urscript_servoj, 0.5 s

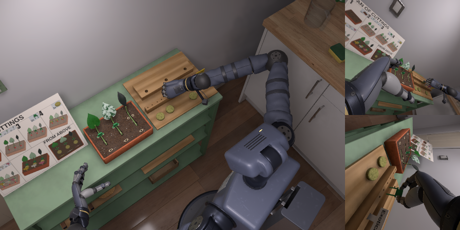R joints 106 59 -120 111 47 -23 -7, 607 -224 115, 69 -20 -70, 27 96 0, 8, tips 15 31 124, 16 62 126, 7 44 63, -10 41 57, -22 41 51. L joints 27 26 29 102 87 -93 44, 515 302 255, 1 -98 -19, -100 -2 5, 96, tips 15 12 123, 21 -106 124, 4 -106 125, -13 -107 122, -28 -104 102. Torso joints 618. Base. Camera 56 451 1480, 29 -38 -88, -78 -63 2
servoj([1.8423, 1.0381, -2.0950, 1.9454, 0.8274, -0.4046, -0.1263]) # right
rq_move(235) # right
set_thumb([0.015, 0.031, 0.124]) # right
set_index([0.016, 0.062, 0.126]) # right
set_middle([0.007, 0.044, 0.063]) # right
set_ring([-0.010, 0.041, 0.057]) # right
set_little([-0.022, 0.041, 0.051]) # right
servoj([0.4737, 0.4510, 0.5148, 1.7783, 1.5207, -1.6200, 0.7712]) # left
rq_move(0) # left
set_thumb([0.015, 0.012, 0.123]) # left
set_index([0.021, -0.106, 0.124]) # left
set_middle([0.004, -0.106, 0.125]) # left
set_ring([-0.013, -0.107, 0.122]) # left
set_little([-0.028, -0.104, 0.102]) # left
set_torso([0.618])
set_base([0.000, 0.000, 0.0000])

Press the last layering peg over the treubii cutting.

servoj([1.8006, 0.7363, -1.9705, 1.8376, 0.8044, -0.5548, 0.0553]) # right
rq_move(255) # right
set_thumb([0.017, 0.046, 0.120]) # right
set_index([0.018, 0.046, 0.120]) # right
set_middle([0.007, 0.045, 0.062]) # right
set_ring([-0.011, 0.042, 0.056]) # right
set_little([-0.021, 0.041, 0.051]) # right
servoj([0.4796, 0.4540, 0.5132, 1.7780, 1.5211, -1.6213, 0.7769]) # left
set_torso([0.615])
set_base([0.000, 0.000, 0.0002])
